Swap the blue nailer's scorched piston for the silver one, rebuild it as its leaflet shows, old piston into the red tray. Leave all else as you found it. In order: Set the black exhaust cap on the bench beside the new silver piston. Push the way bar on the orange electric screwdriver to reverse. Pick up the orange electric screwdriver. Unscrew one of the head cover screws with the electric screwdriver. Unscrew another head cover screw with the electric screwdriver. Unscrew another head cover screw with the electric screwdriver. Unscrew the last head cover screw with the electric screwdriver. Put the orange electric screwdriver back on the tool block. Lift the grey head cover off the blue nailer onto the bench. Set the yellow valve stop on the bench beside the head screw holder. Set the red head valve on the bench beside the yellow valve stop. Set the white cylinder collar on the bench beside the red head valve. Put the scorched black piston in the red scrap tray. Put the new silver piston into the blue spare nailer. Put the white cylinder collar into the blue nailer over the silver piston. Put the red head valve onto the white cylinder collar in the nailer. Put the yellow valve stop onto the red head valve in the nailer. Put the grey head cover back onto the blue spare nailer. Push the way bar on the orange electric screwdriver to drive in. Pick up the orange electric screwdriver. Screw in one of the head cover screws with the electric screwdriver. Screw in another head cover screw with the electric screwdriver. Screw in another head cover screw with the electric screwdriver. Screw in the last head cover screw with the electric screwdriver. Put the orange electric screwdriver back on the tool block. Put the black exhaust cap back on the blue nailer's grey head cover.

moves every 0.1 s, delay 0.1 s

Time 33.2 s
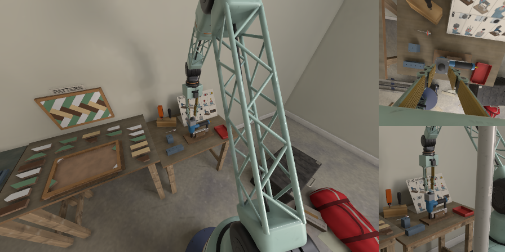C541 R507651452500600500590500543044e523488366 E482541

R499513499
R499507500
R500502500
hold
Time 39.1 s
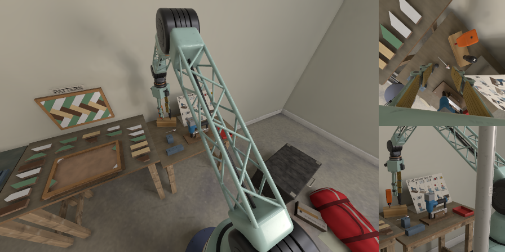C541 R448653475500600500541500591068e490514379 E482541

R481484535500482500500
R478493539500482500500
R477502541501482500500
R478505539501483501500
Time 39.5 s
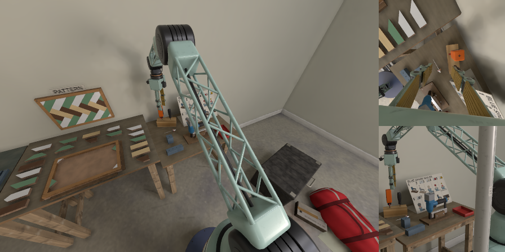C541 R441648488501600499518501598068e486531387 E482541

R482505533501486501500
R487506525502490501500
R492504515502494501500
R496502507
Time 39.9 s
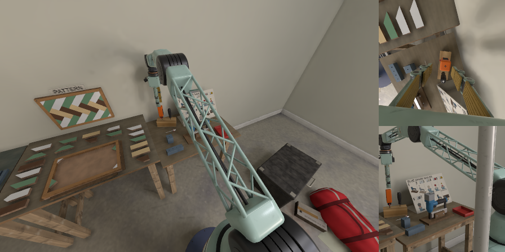C541 R434649501501600499499501600068e482550395 E482541

hold
hold
hold
hold
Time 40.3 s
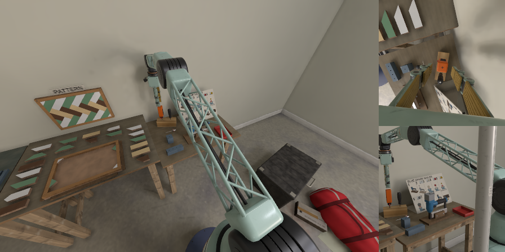C541 R434649501500600500498500600068e482550395 E482541

hold
hold
R500509500
R501519500500501500500
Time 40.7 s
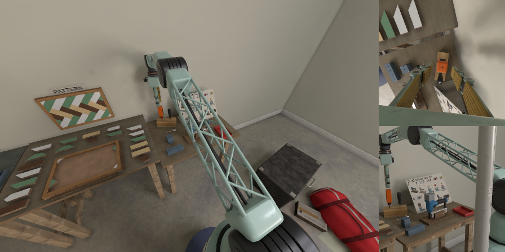C541 R434649501500600500498500600068e482550395 E482541

R501534500
R501543500
R500550500
R500550500
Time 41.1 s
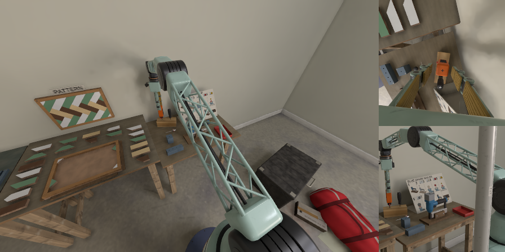C541 R434665501500600499499501600068e481557397 E482541

R500545500
R499538501
R500528501
R500519503
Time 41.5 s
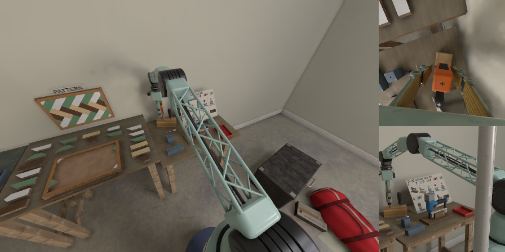C541 R434683501500600499499501600068e480566399 E482541

R500509506
R499503509
R499500510
R500500510
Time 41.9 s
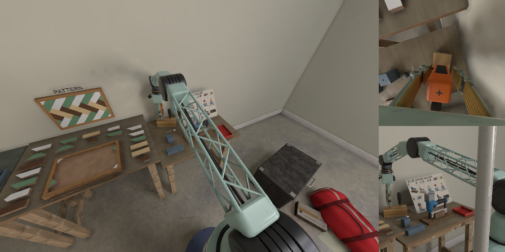C541 R434686504500600499499501600068e480572400 E482541

R500502507
R500500503501500500492
R500496497
R500494493
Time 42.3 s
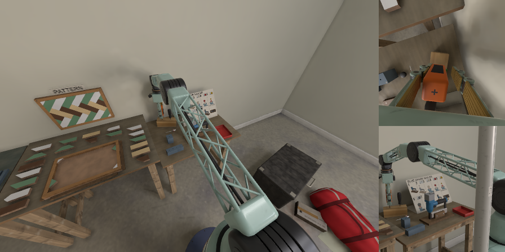C541 R435686505500600500499500600067e481574401 E482541

R500487492
R500483493
R500483495
R500488496
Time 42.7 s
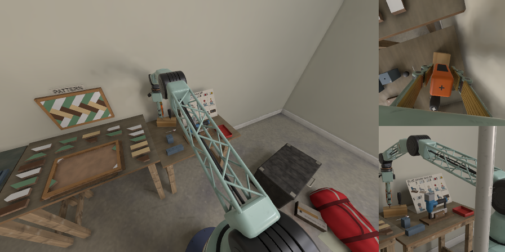C541 R434681503500600501499499600060e481563398 E482541

R500493499
hold
hold
hold
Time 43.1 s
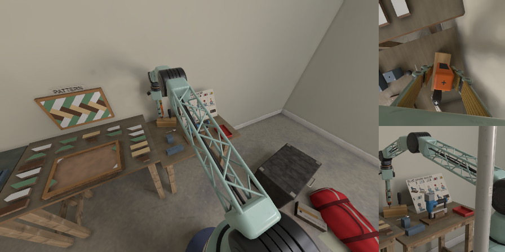C541 R434678502500600500499500600060e481563398 E482541

hold
R500500500500500500472
hold
hold
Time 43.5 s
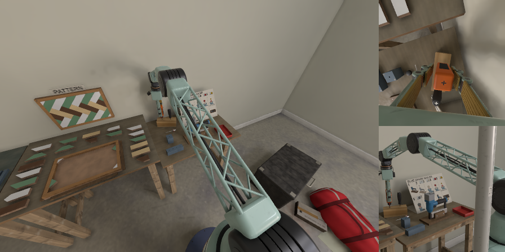C541 R434679502500600500499500600050e481563398 E482541

hold
hold
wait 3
R500493500
R500484500
